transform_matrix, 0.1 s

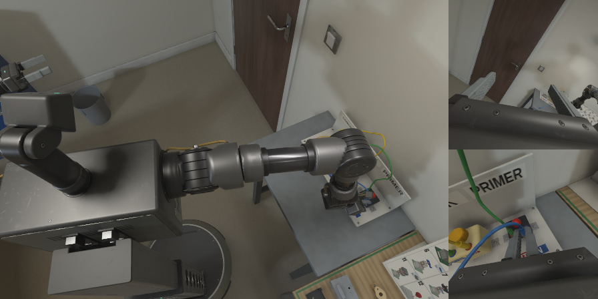R 46 -836 80, 5 -78 -63, -100 -6 0, 11. L 535 207 518, 46 -88 -8, -83 -46 31, 110. Base. Camera -223 -325 1186, 46 -1 -89, -14 -99 -7
right matrix: 0.035 -0.998 0.047 0.046 -0.629 -0.059 -0.775 -0.836 0.777 -0.002 -0.630 0.080; gripper: 0.011
left matrix: 0.311 -0.832 0.460 0.535 0.073 -0.462 -0.884 0.207 0.948 0.309 -0.082 0.518; gripper: 0.110
base: 0.000 0.000 0.000

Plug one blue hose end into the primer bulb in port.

right matrix: 0.027 -0.998 0.054 0.044 -0.625 -0.059 -0.778 -0.855 0.780 -0.013 -0.626 0.077; gripper: 0.000
left matrix: 0.311 -0.832 0.460 0.535 0.073 -0.462 -0.884 0.207 0.948 0.308 -0.083 0.518
